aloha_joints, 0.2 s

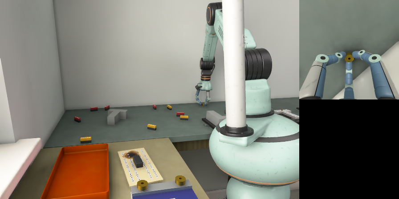R joints 44 44 94 9 37 -22, 368 -379 16, 0 0 -100, 88 -48 0, 19, tips 0 -17 145, 16 8 145, -15 8 145. Torso joints 280. Base. Camera -327 775 381, 70 -67 -25, -70 -72 0
[0.767, 0.763, 1.642, 0.158, 0.645, -0.387, 0.13, 0.000, -0.017, 0.145, 0.016, 0.008, 0.145, -0.015, 0.008, 0.145, 0.280, 0.000, 0.000, 0.000]

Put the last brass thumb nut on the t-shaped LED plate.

[0.768, 0.757, 1.646, 0.157, 0.647, -0.386, 0.03, 0.000, -0.005, 0.139, -0.001, 0.000, 0.136, 0.001, -0.001, 0.135, 0.280, 0.000, 0.000, 0.000]
